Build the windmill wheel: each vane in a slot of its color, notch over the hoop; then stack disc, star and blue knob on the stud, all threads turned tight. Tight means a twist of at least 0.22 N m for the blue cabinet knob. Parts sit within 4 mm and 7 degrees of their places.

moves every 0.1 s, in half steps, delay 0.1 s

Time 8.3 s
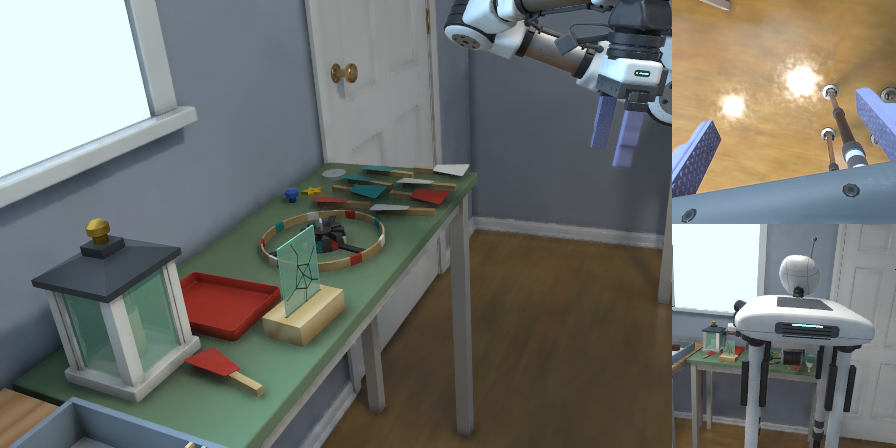C524 R589578460480598492512511599110e561539545

hold
R500494500
R500482500e500482500
R500466500e500464500
R500454500e500454500
R500448500e502452499
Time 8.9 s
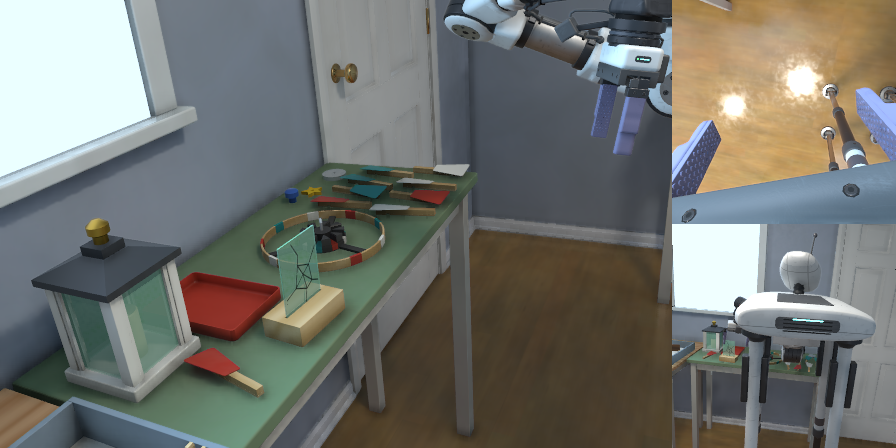C524 R589573460480598492512511599110e561535545

R500450500e502454499
R500456500e500458500
R500464500e500460500
R500476500e498468501
hold
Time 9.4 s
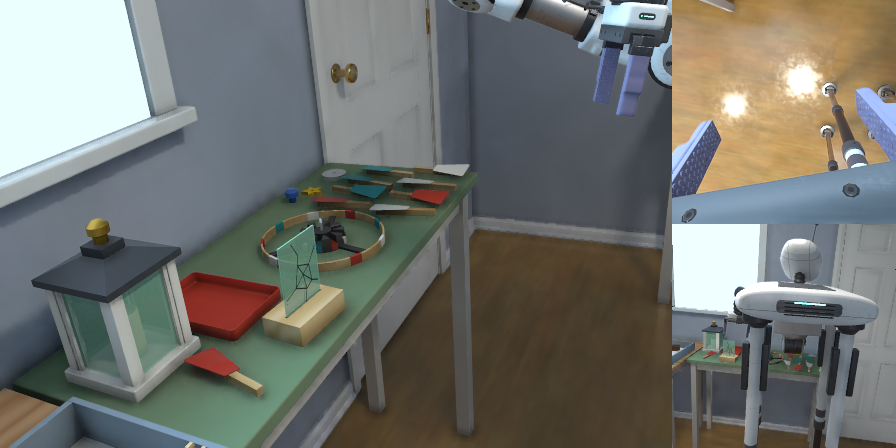C524 R589561460480598492512511599110e562523545

hold
hold
hold
hold
hold
B501503499
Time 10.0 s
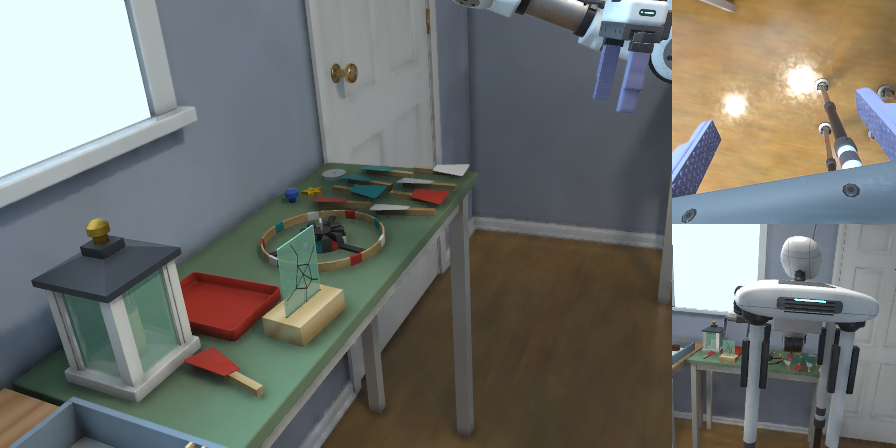C524 R589560461480598492512511599110e561521545

B503507499
B506512498
B508516497
B509520496
B510524496
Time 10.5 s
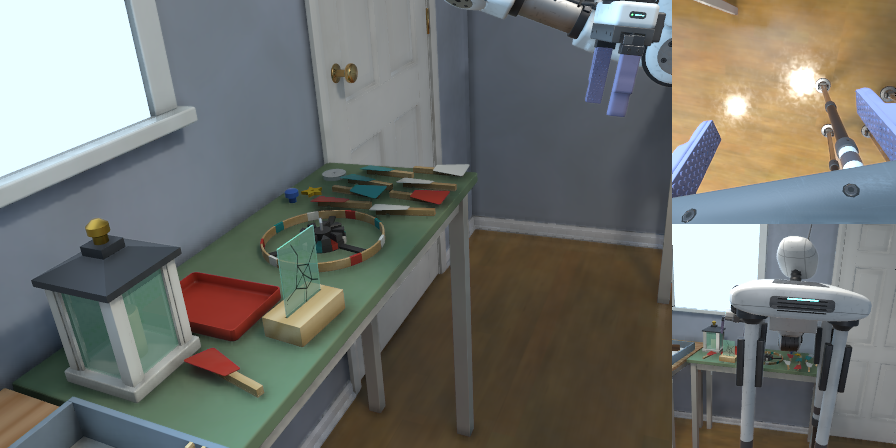C524 R585560457480598492513511599110e558521542

B512528496
B514531495
B515533494
B516536493
B517538493
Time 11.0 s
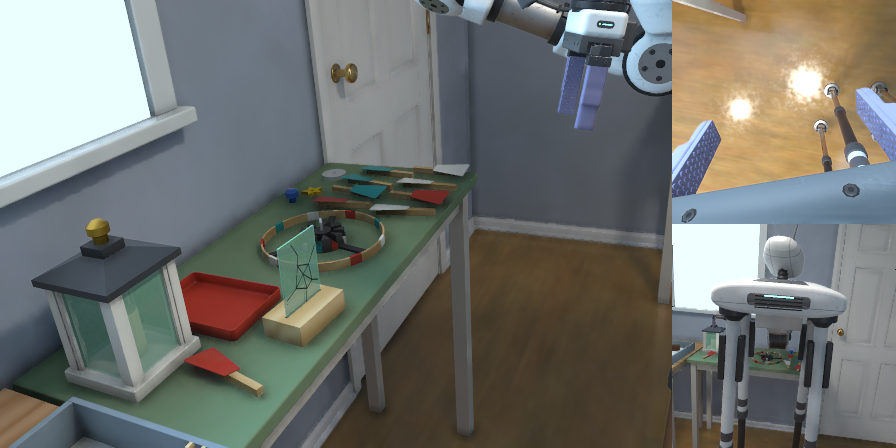C524 R571560447480598492515511598110e547521533

B518540493
B519542493
B520543492
B520544492
B519544493
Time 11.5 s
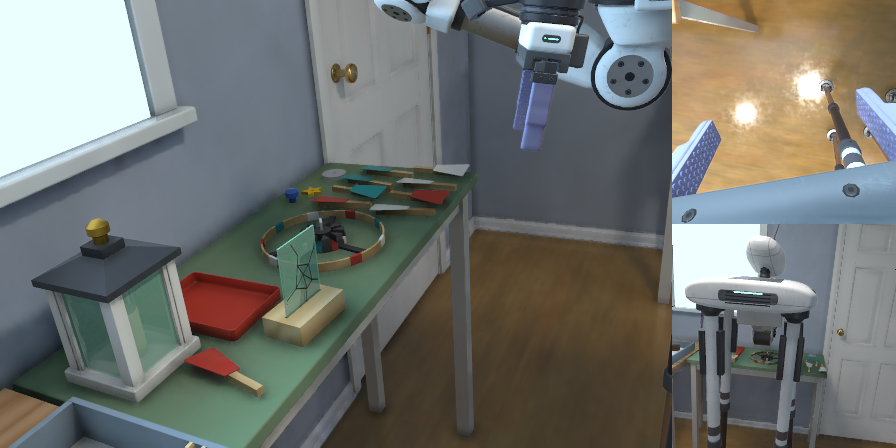C524 R552560433480598493518511598110e530521520

B519543493
B519542492
B519542492
B518540493
B517538494
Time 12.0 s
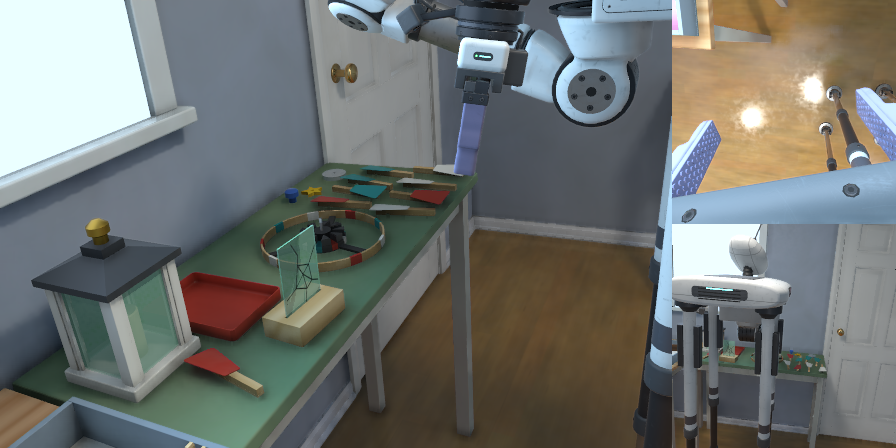C524 R532560419480598493521511597110e512521507

B516536494
B515534494
B514531494
B513527495
B511523496
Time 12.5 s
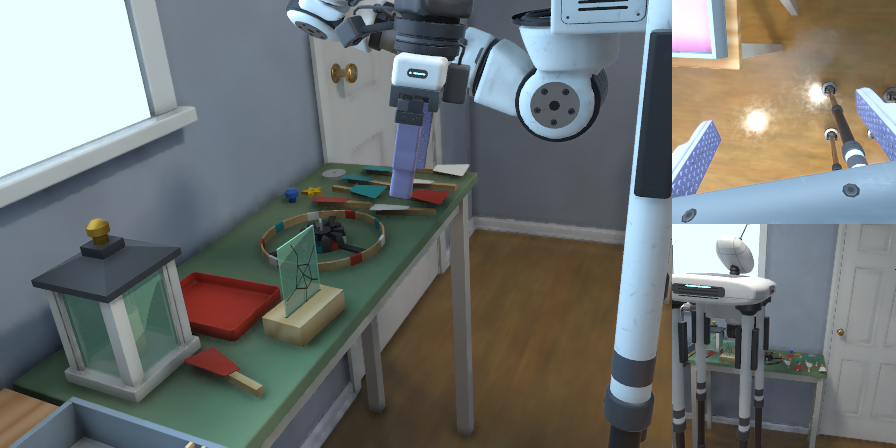C524 R515560409479598494523511597110e497521496

B509519497
B507516497
B505512498
B503507499
B501503499
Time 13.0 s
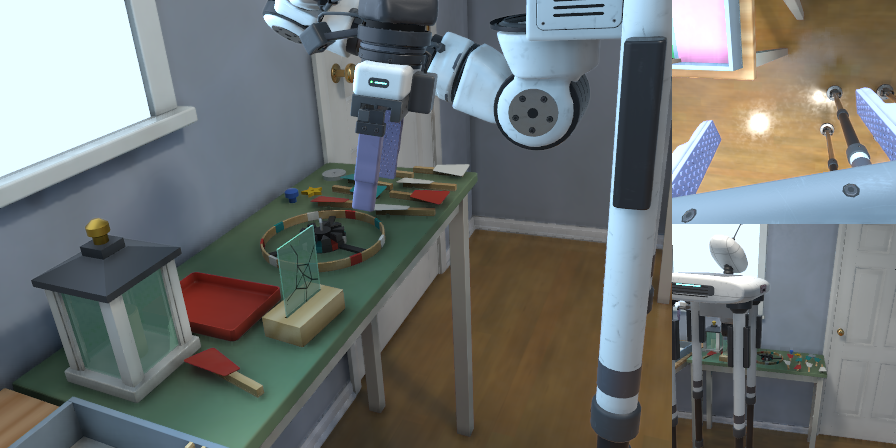C524 R507560404479598494524511596110e489521491

hold
hold
hold
hold
R494506505501504502460
R486514508502508506460
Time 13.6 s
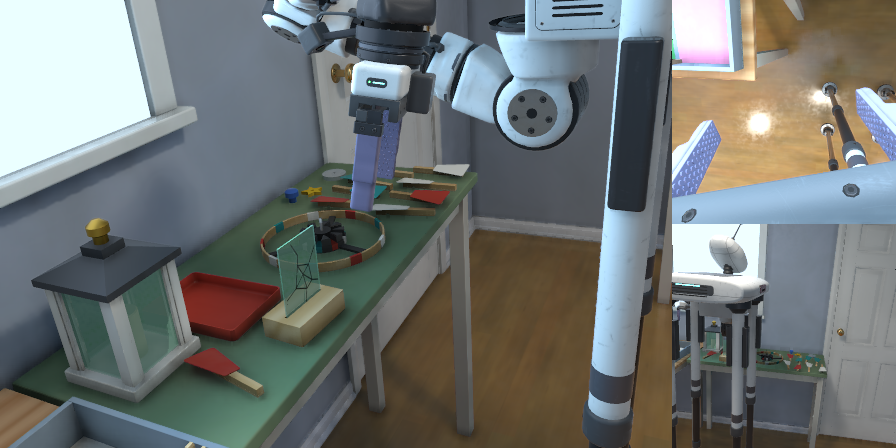C524 R507560404479598494524511596110e489521491

R476524515503512510460
R464534521505516514500
R451548528509522516500
R442558532511526515500e505500511
R436564531509526513500e501508509
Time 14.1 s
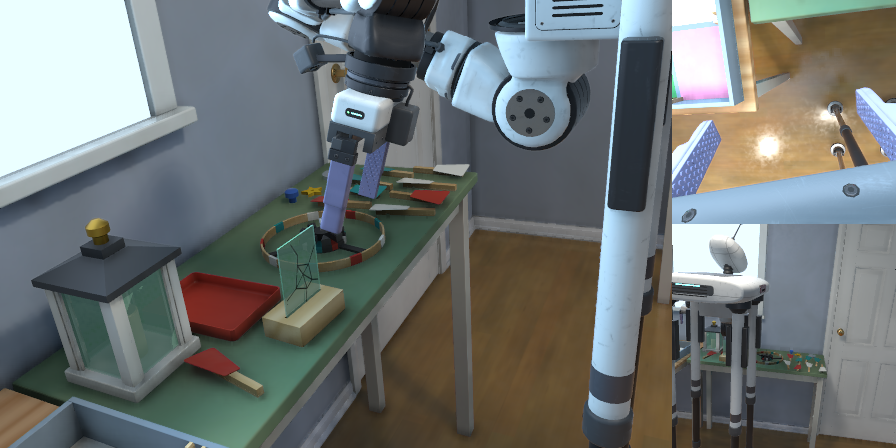C524 R499568409470595502536510593110e491520494

R435566532511524512460e496510505
R436566531511522509460
R436566531512522506460
R435568530512520506469
R438566527512518506500
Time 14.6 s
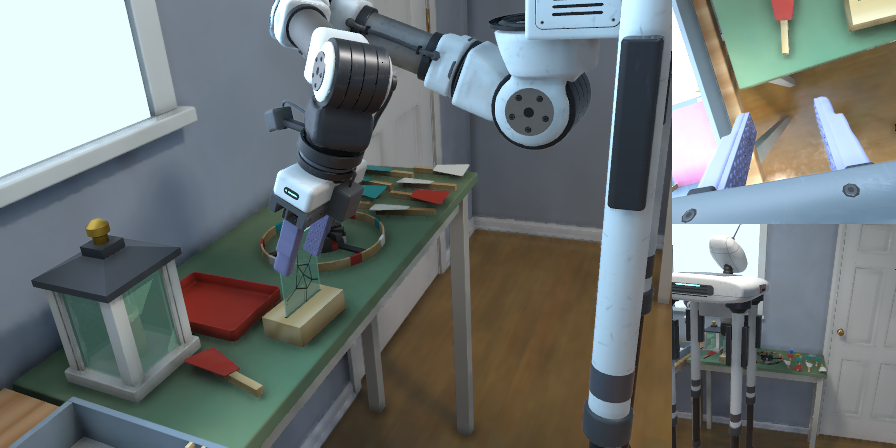C524 R481586418463591520555504583041e490523495

R445558523513516508500
R454548518514514512500
R469532512511508512500
R484518504509502509500
hold
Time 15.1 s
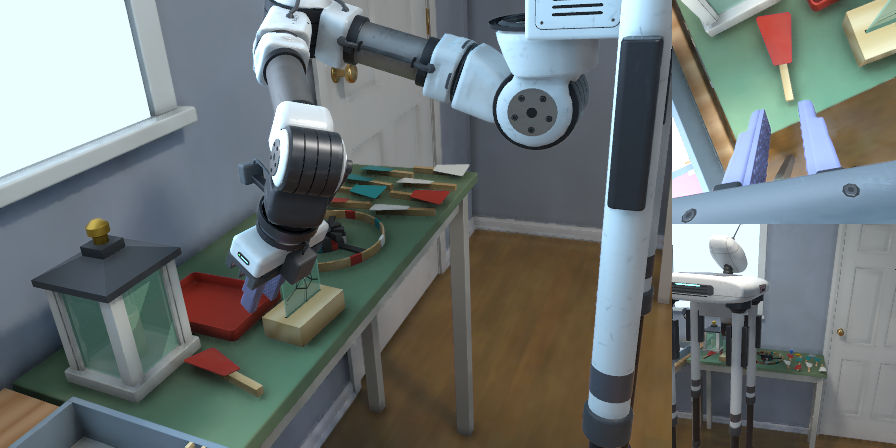C524 R468601423460585535566500575024e486526490

hold
R500500500
hold
R498502501
R495514504
R490528507
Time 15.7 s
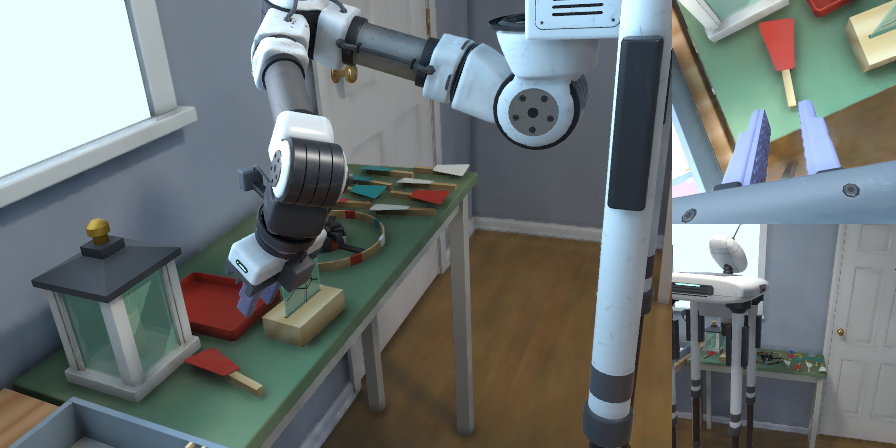C524 R467602424458583537566500575024e486526488

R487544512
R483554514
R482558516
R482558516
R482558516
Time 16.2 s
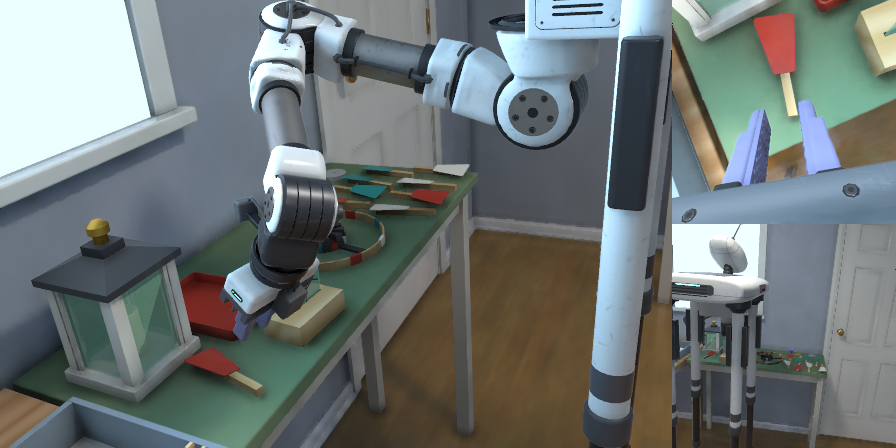C524 R462616427459583537566500575024e484534490

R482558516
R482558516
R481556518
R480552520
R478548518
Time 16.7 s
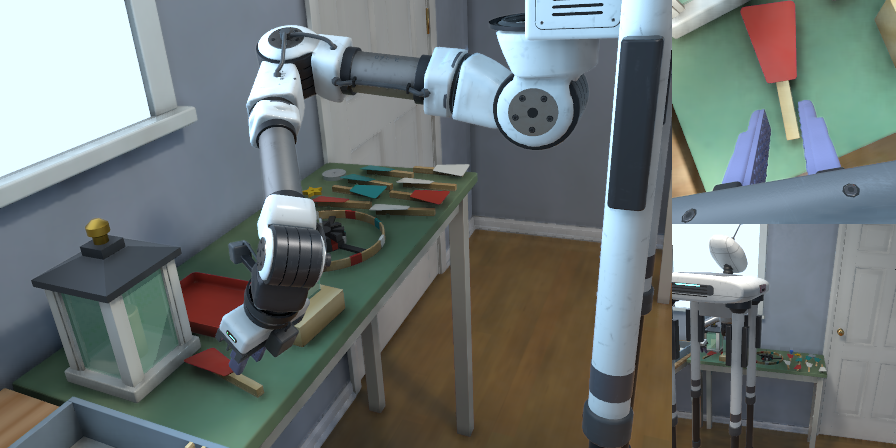C524 R458630432459583537566500575024e483542491

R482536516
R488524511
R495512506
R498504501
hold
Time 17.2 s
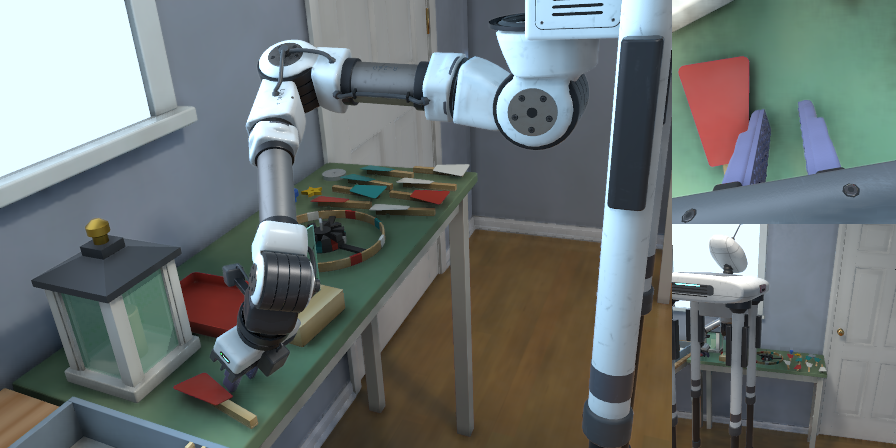C524 R454639435458583537566500575024e483547493

hold
R505492496
R510482493
R515468487
R518458484
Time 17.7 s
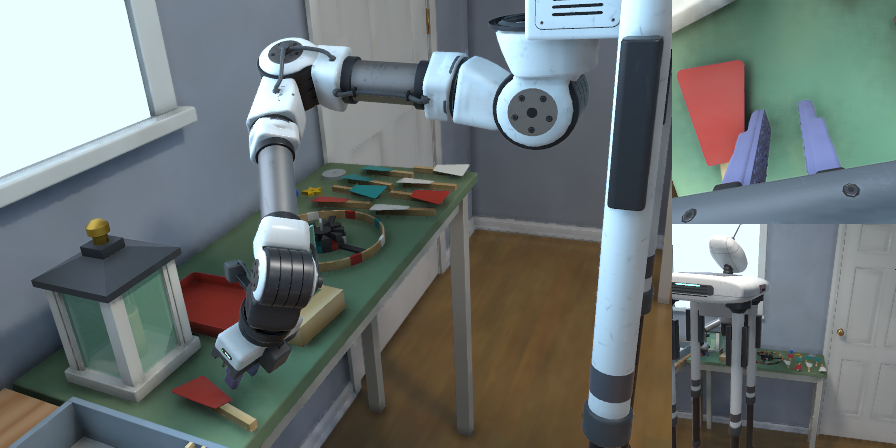C524 R455636434458583537566500575024e483546493

R518452484
R515454487
R510476490
R507498493
hold
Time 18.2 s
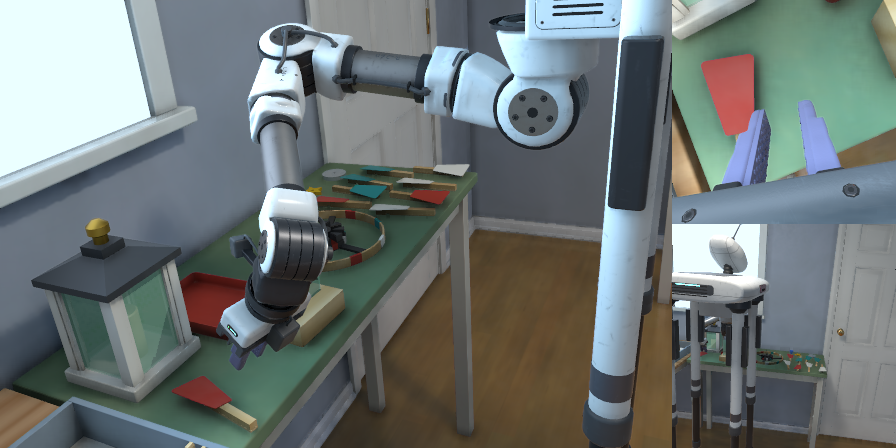C524 R459626430458583537566500575024e483540492

hold
hold
R500496490
R499492478
R500490463498500501500
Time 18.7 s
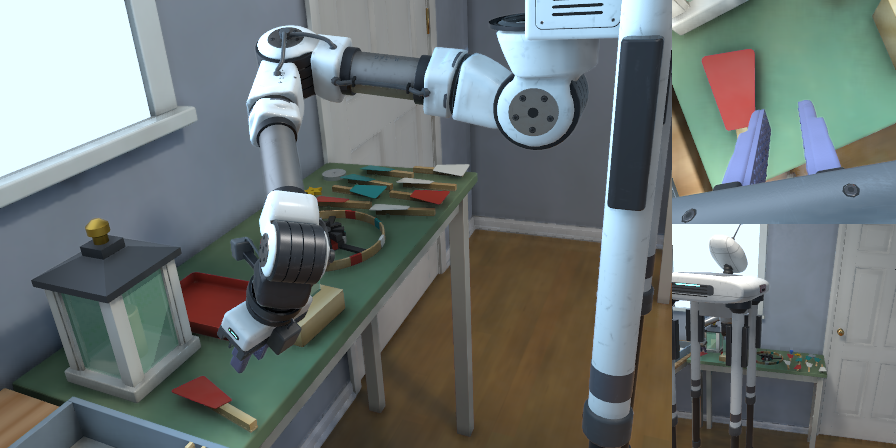C524 R459626429458583537566500575024e483541490

R499492451
R499500444
R499508447
R500512458500498500500
R500512473
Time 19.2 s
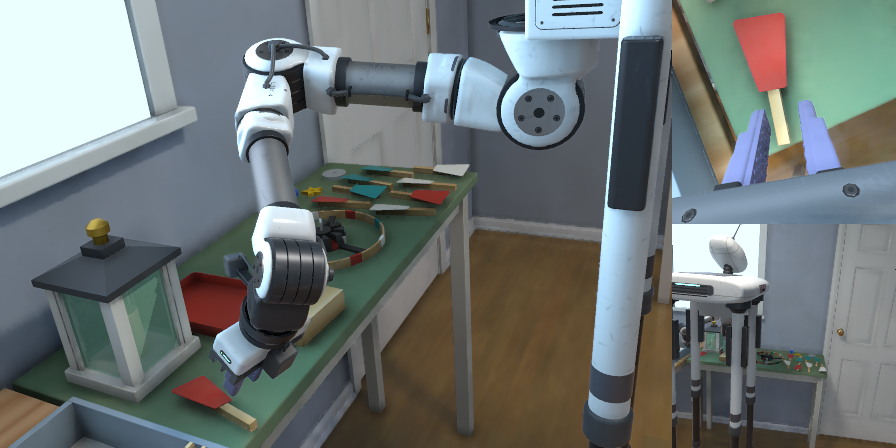C524 R459626415458583536566501575024e479543479

R501506487
hold
hold
R495508504
R490518507
R487528512
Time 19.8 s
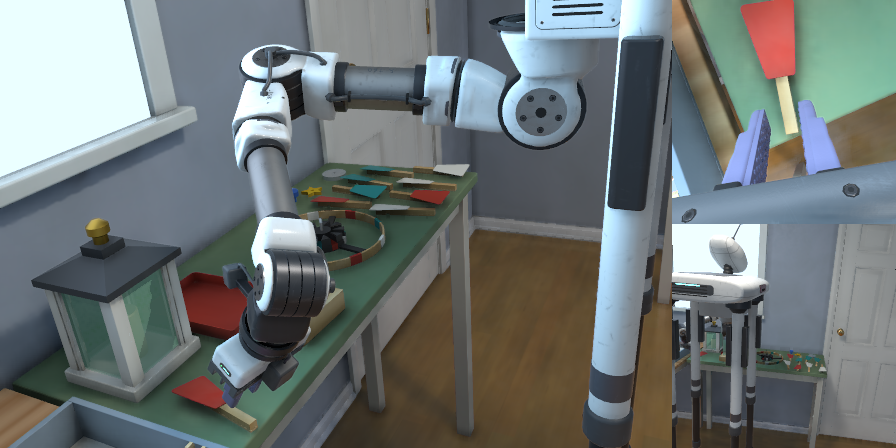C524 R459628413458583536565501576024e478545476

R482534516
R482534516
R485530513
R490524510
R493518507502500499500
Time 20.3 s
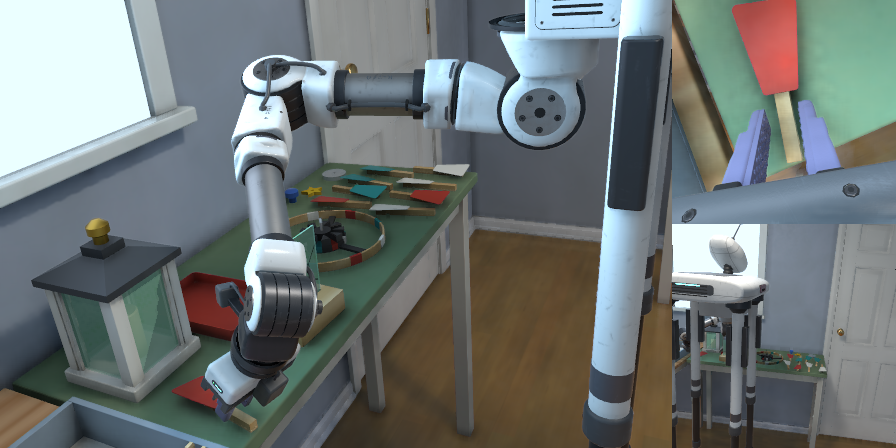C524 R455636417458583536566501576024e478549478

R495508504
hold
hold
R500500500500500500476
hold
hold
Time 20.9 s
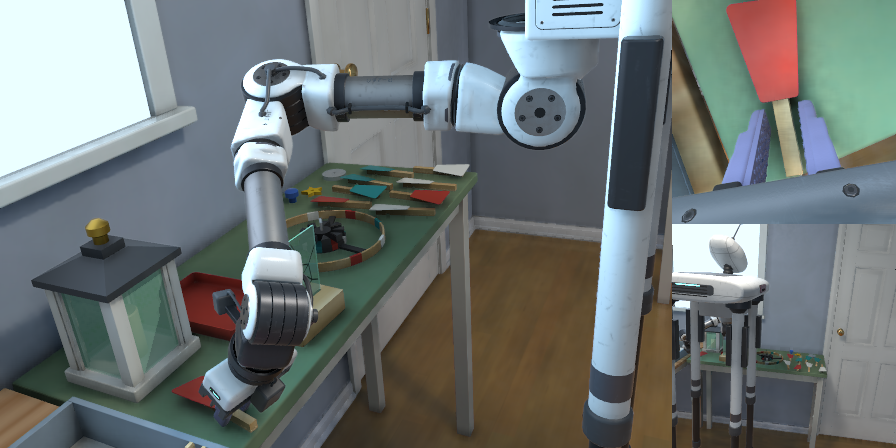C524 R454638418458583537566500576024e478551478

hold
hold
hold
R500498500
R500484500
R501468502e504472505
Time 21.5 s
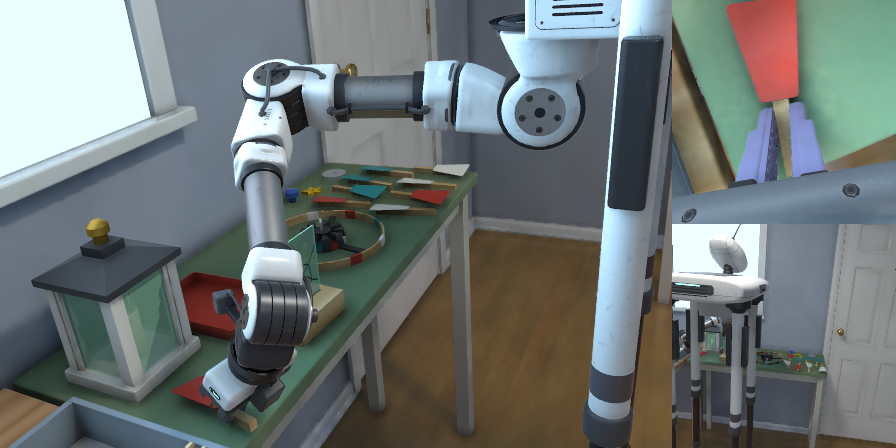C524 R454638418458583537566500576011e478550478

R506448515
R515434534
R521426554
R526424567500502500500
R529424571
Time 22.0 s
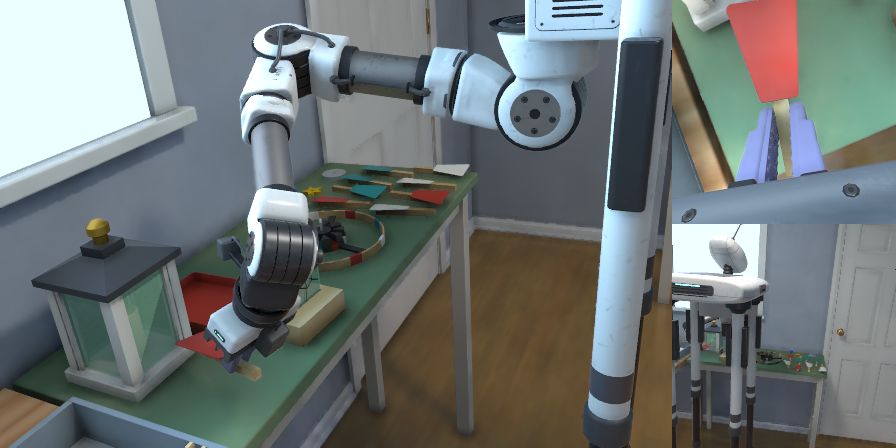C524 R457622427458583536565500576011e482539486

R529424571
R529424571
R530426572500502500500e562478586
R529428575500504500500e567494590
R526434580502508499500
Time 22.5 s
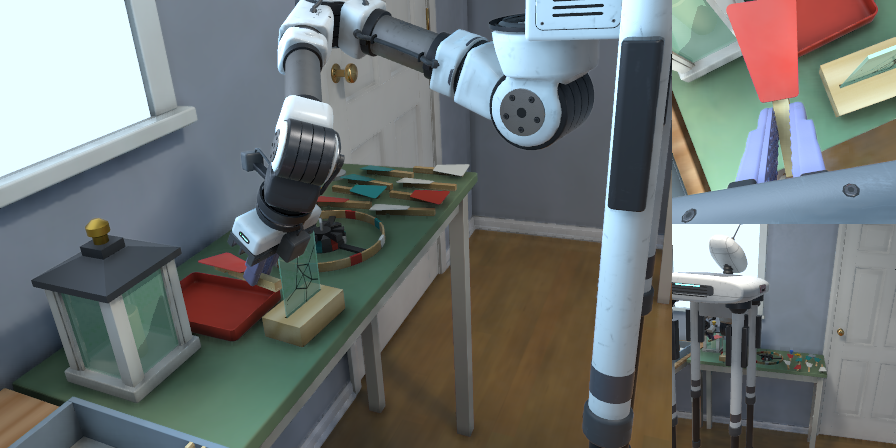C524 R466601446458583536566501575011e497526508

R527452589502518499500
R529472598500528500500
R529488605500534500500
R530498607502536499500
R531502608502536499500
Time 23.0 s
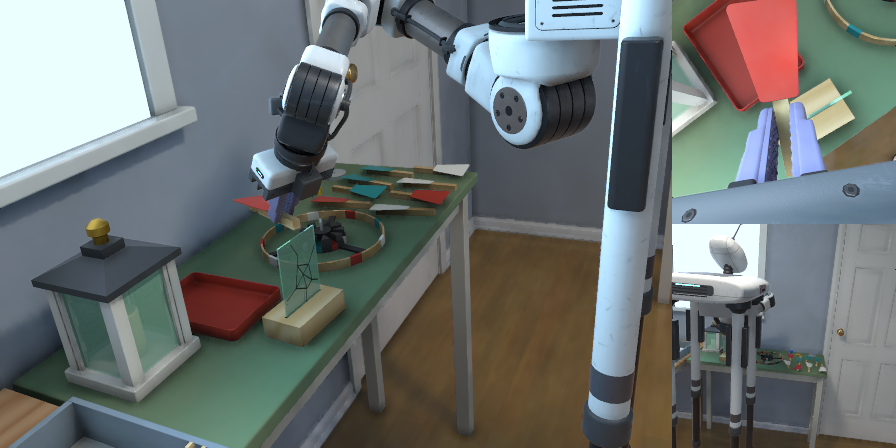C524 R473592472468584544581500558011e519522528

R533502607500536500500
R532502605500536500500
R532502605500538500500
R532504605502538499500
R533508604503536500500
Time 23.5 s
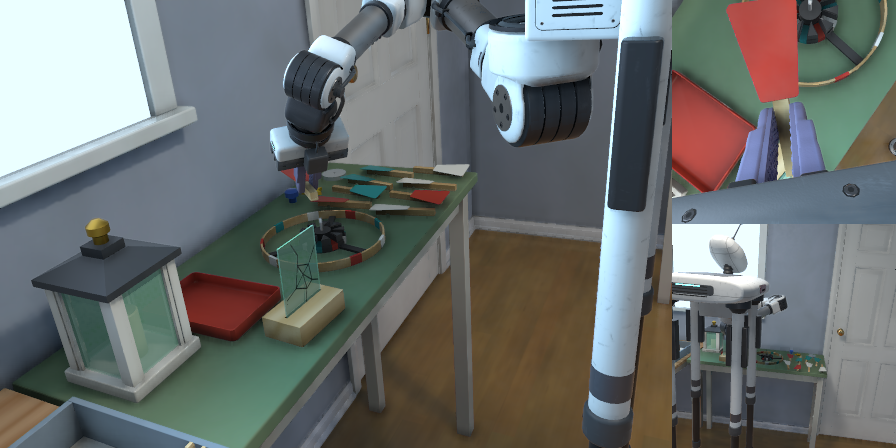C524 R482592501485584552596500527011e543523539

R532514603501536502500
R528524601500536500500
R526538595500534500500
R524550591503532500500
R518560586502530499500
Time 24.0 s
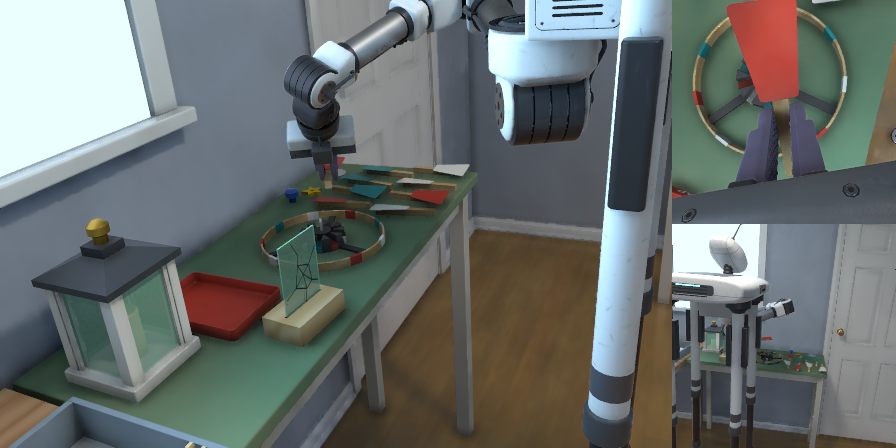C524 R491599529503584555600500494011e561526544

R511566581500530500500
R502570578501530502500e494534509
R495572575501532502500e481536508
R488566568500530500500
R484558561500528500500
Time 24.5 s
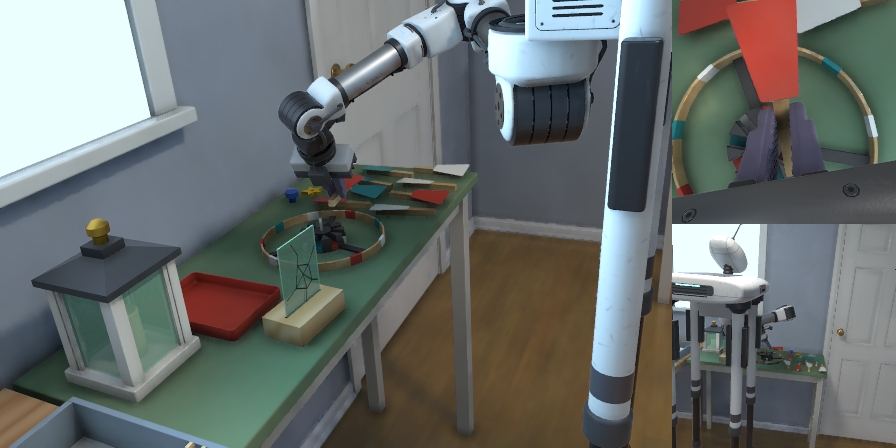C524 R492618551519583552594500465011e562536547

R486544545501520502500
R488528528501514502500
R492512513
hold
hold
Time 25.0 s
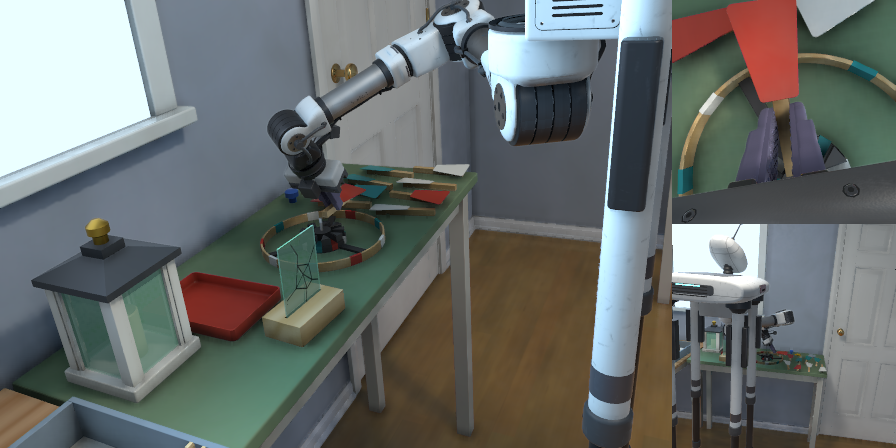C524 R490627560526583549588501452011e557544548

hold
R501510502
R504522505
R504528505
R501528502
R500524500
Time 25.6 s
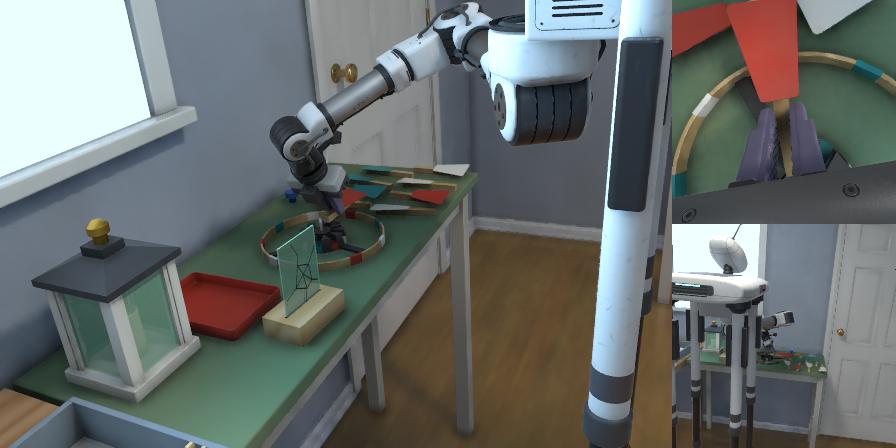C524 R490630560526583549588501452011e557546548

R500520500
R500512500
hold
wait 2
R500500500500500500513
hold
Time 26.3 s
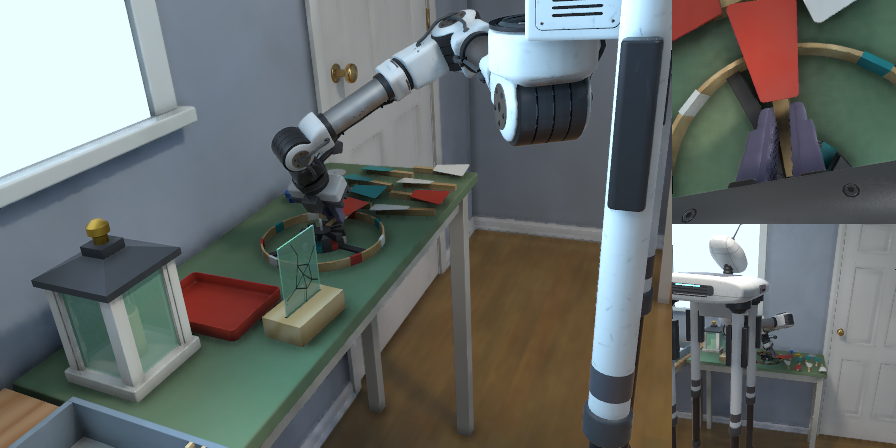C524 R490635560526583549588501452011e556549548

hold
hold
hold
hold
R499492498
R497480492
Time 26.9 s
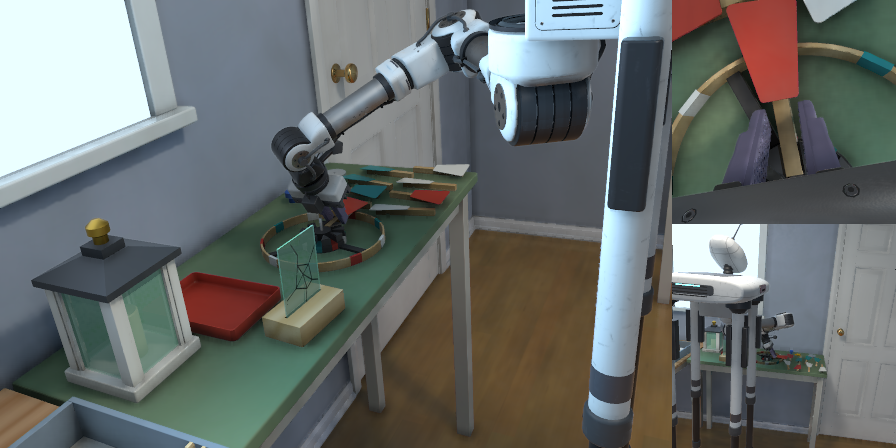C524 R490635560526583549588501452024e556549548

R500468497498506501500
R508458511496514501500
R518464532492522503500
R527480545492528506500
R533492553490534507500
